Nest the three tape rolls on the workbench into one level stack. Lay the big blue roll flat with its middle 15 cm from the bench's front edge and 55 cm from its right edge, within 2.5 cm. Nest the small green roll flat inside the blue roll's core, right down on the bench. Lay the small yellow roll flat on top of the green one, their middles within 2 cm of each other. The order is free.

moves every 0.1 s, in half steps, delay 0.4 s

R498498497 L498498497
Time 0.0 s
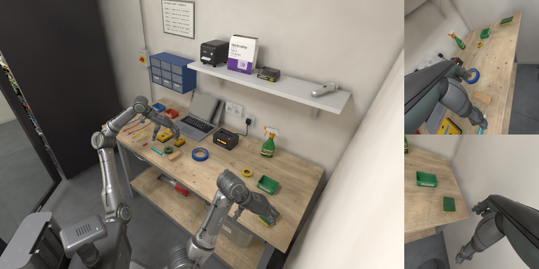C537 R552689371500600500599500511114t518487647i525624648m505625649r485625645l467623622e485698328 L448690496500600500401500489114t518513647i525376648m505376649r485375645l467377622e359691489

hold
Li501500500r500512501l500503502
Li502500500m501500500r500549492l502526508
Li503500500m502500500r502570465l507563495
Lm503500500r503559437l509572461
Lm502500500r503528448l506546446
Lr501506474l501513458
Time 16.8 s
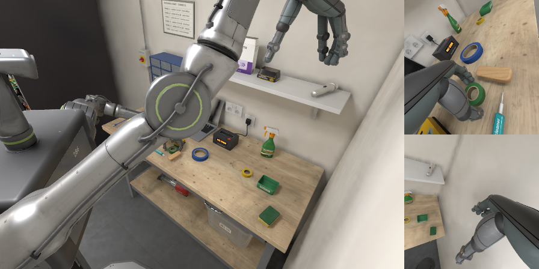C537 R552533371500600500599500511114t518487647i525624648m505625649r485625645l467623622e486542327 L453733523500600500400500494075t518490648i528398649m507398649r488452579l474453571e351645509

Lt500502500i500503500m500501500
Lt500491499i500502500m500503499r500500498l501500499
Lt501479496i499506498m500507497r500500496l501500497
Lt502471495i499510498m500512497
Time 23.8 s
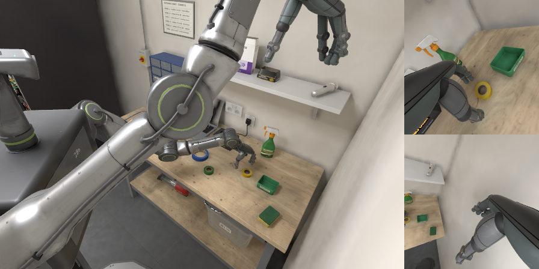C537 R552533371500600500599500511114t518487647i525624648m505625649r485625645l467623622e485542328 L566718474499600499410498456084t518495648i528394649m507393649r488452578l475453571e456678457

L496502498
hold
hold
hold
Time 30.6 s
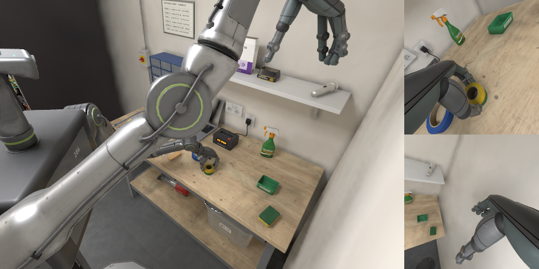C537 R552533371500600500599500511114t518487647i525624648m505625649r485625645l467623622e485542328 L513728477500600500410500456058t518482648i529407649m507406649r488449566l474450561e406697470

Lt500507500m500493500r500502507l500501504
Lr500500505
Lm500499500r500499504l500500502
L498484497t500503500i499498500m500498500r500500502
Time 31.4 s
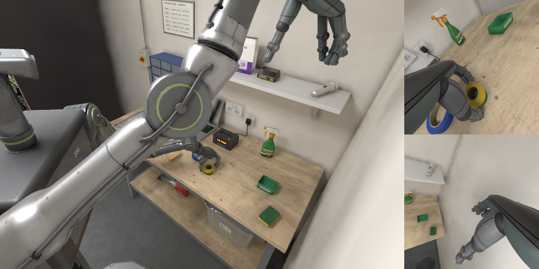C537 R552533371500600500599500511114t518487647i525624648m505625649r485625645l467623622e485542328 L513728477500600500410500456084t518495648i529394649m508393649r488451576l474452567e406697470

L459456602t500509499i500494500m500490500l500501501
L452478621i500495499
L450492629
L453504622
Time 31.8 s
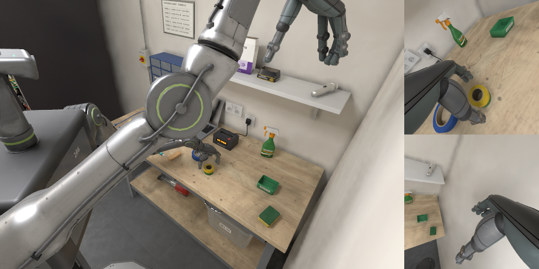C537 R552533371500600500599500511114t518487647i525624648m505625649r485625645l467623622e485542328 L512722479500600500410500456102t518504648i528384650m508385649r488452578l475452570e406693475

L458516608
L467526581
L479534550
L487532524
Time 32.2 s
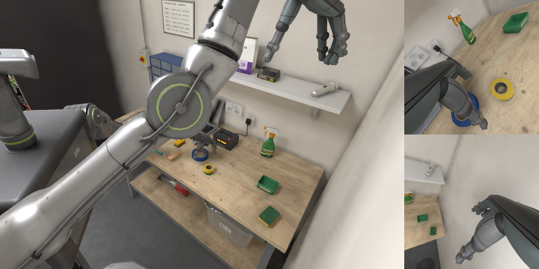C537 R552533371500600500599500511114t518487647i525624648m505625649r485625645l467623622e485542328 L505717499500600500410500456114t518513647i528377649m508375649r488452578l474453570e395677495

hold
hold
hold
hold
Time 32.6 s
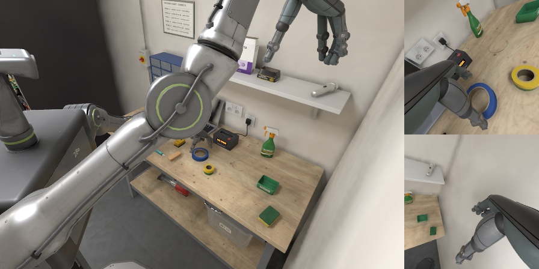C537 R552533371500600500599500511114t518487647i525624648m505625649r485625645l467623622e486542327 L500720511500600499410499456114t518513647i528377649m508375649r488452578l474453570e391673499

L496518498
L493540497502500499500
L493552497
L496548498
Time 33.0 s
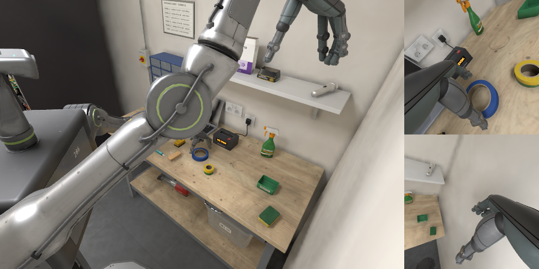C537 R552533371500600500599500511114t518487647i525624648m505625649r485625645l467623622e485542327 L500723513500600500410500456114t518513647i528377649m508375649r488452578l474453570e390674498

L497530499
hold
hold
L498498497
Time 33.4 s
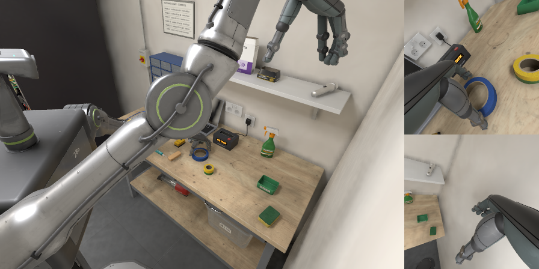C537 R552533371500600500599500511114t518487647i525624648m505625649r485625645l467623622e485542328 L499729513500600500410500456114t518513647i528377649m508375649r488452578l474453570e389676496

hold
hold
L498498497t500492501i500503500m500504500
L498500497t500489501i500507500m500507500
Lt500487501i500504501m500510500
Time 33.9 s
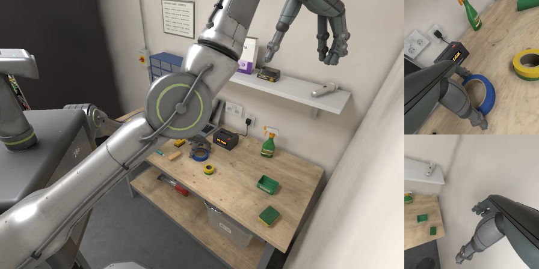C537 R552533371500600500599500511114t518487647i525624648m505625649r485625645l467623622e485542327 L499732513500600500410500456114t518513647i528377649m508375649r488452578l474453570e389679494

Lt500500501i500497499m500510500
Lt500497501i500499500m499500500
Lt500486501i499508501m500504500r500500499l501500499
L499498498499498498500t501472501i499513502m500508500r500500496l501500497
Lt501468501i499515503m500515500
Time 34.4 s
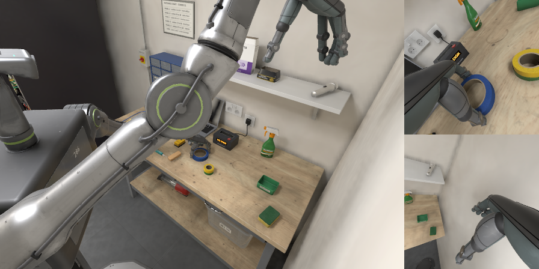C537 R552533371500600500599500511114t518487647i525624648m505625649r485625645l467623622e485542327 L499733513500600500410500456107t518506647i528380649m508382649r488452578l474453570e389679494

Lr500500496l501499497
L498496497500500500500i499516502m500516500r500500497l501499497
L496484498t501470500i499516502r500500497
L498460497i499515502r500499497l500500497
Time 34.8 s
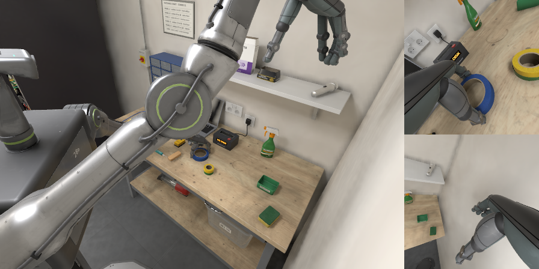C537 R552533371500600500599500511114t518487647i525624648m505625649r485625645l467623622e485542327 L499733513500600500410500456104t518503648i528381649m507382649r488452576l475453568e389679494

L503430489r500499497l500500497
L510402470
L520398441r499499497l500499498
L533418408
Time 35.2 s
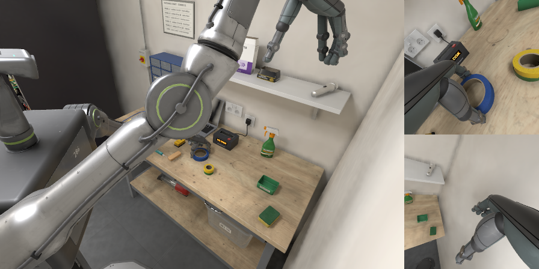C537 R552533371500600500599500511114t518487647i525624648m505625649r485625645l467623622e485542327 L499732513500600500410500455103t518503648i528382649m507383649r489452572l475452565e389678495

L542448381
L549474365499502503500r500498498l500499499
L549492365
L546506376
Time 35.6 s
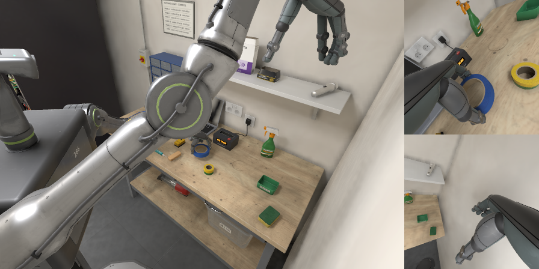C537 R552533371500600500599500511114t518487647i525624648m505625649r485625645l467623622e485542327 L501720509501600500410501455103t518503648i529382649m507383649r489451569l475452562e390674498

L534518402
L521526434
L509526464
L502518485
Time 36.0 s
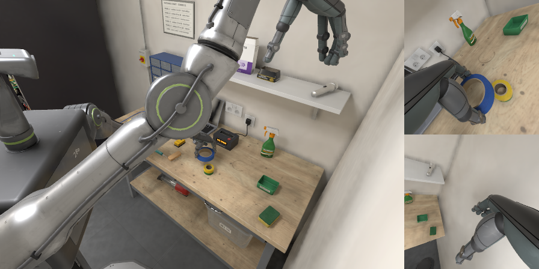C537 R552533371500600500599500511114t518487647i525624648m505625649r485625645l467623622e485542328 L509715488500600500410500456103t518503648i529382649m507383649r488449567l474451561e404687484

hold
hold
L500498496
hold
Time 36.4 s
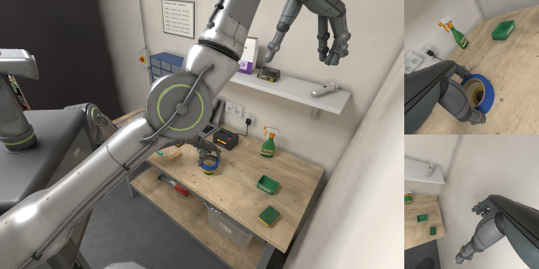C537 R552533371500600500599500511114t518487647i525624648m505625649r485625645l467623622e485542328 L513719477499600500410499456103t518503648i529382649m507383649r488449567l474451561e408693474

hold
hold
hold
L495510499
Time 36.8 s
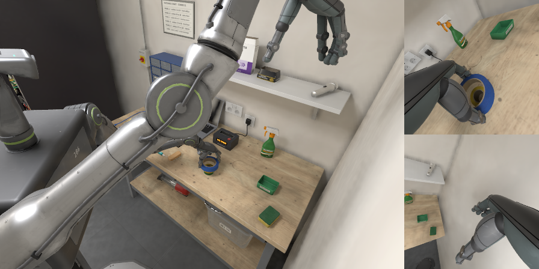C537 R552533371500600500599500511114t518487647i525624648m505625649r485625645l467623622e485542328 L513720477500600500410499456103t518503648i529382649m507383649r488449567l474451561e408693474

L493524497
L492540495
L495546496501498497500
L496548498
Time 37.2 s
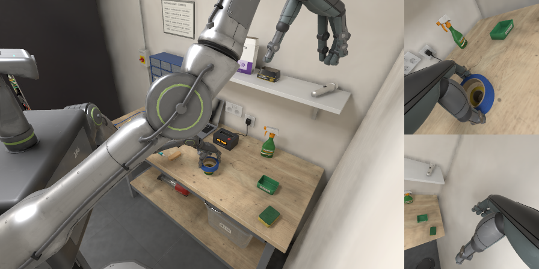C537 R552533371500600500599500511114t518487647i525624648m505625649r485625645l467623622e485542328 L513720477500600500410500456103t518503648i529382649m507383649r488449567l474451561e408694474

L498546497
L498538497
L499526498
L499514498
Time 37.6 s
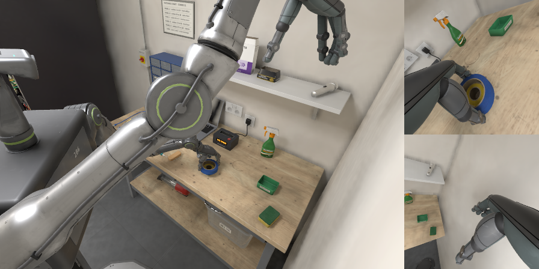C537 R552533371500600500599500511114t518487647i525624648m505625649r485625645l467623622e485542328 L512726477500600500410500456103t518503648i529382649m507383649r488449567l474451561e406695471

hold
hold
hold
hold
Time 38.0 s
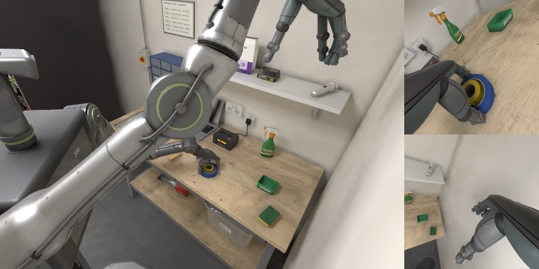C537 R552533371500600500599500511114t518487647i525624648m505625649r485625645l467623622e485542328 L512733477500600500410500455103t518503648i529382649m507383649r488449567l474451561e404698468

hold
L497500499
Lt500470501i498514502m501516500
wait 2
L498498497t500477501i498511502m501512500
L498496497t500492501i499503501m500504500
Lt501500500i500499500m500499500
Lt501500500
Lt501500500i500499500m500499500
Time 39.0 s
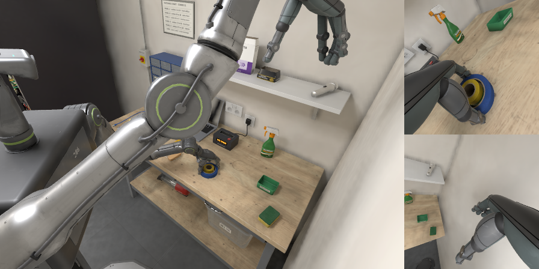C537 R552533371500600500599500511114t518487647i525624648m505625649r485625645l467623622e485542328 L512733477500600500410500455104t517504648i529382649m508383649r488449567l474451561e404698468

L499494498t500500501
Lt500502500m500497500
Lt500507499i500497499m500493500r500501502l500501502
Lt500509498m500495500r500501504l500501504
Lt500506499r500504506l501503505
Lt500501500r500502507l501502506
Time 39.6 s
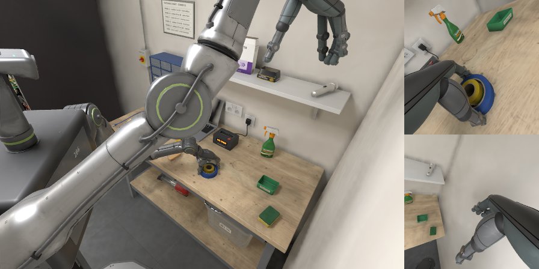C537 R552533371500600500599500511114t518487647i525624648m505625649r485625645l467623622e485542328 L512733477501600500410500455109t518507648i529379649m507380649r488449567l474451561e404698468

L496498498r500500505l500500504
Lr500499504l500499504
L496494498r500500503l501500502
L499488498l501500502
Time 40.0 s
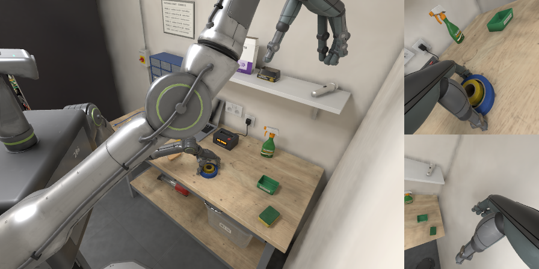C537 R552533371500600500599500511114t518487647i525624648m505625649r485625645l467623622e485542328 L512733477501600500410500455114t518514646i529376648m507375649r488453573l474454566e404698468

L499476498r500500502l501501501
L499464498
L498450497
L498436497
